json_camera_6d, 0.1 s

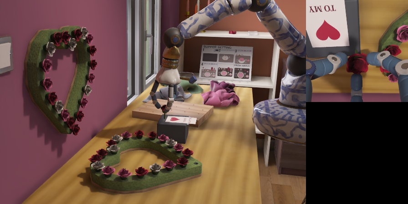R 44 15 1400, -11 95 29, -68 14 -72, 31, tips 0 -24 146, 21 12 147, -20 10 146. Base. Camera 529, 1 -96 -27
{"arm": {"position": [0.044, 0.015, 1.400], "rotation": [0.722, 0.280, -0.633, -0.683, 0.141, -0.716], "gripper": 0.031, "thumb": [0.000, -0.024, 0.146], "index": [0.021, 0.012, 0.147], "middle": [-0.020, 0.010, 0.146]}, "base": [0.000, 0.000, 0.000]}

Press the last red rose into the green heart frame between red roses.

{"arm": {"position": [0.061, 0.030, 1.348], "rotation": [0.722, 0.276, -0.634, -0.683, 0.141, -0.717], "gripper": 0.016, "thumb": [0.000, -0.021, 0.145], "index": [0.018, 0.010, 0.145], "middle": [-0.016, 0.008, 0.145]}, "base": [0.000, 0.000, 0.000]}
